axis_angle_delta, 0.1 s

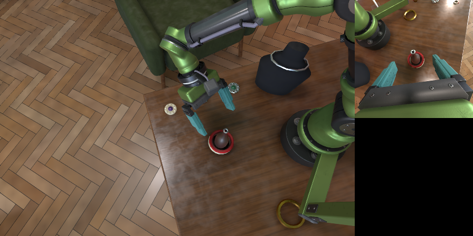R 273 120 138, -60 22 -77, 34 94 0, 94. Camera 230 342 675, 23 -30 -93, -88 -48 -6

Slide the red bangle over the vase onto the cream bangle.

position: 1.6 -0.6 2.2; rotation: 0.02 0.99 0.13 0.3
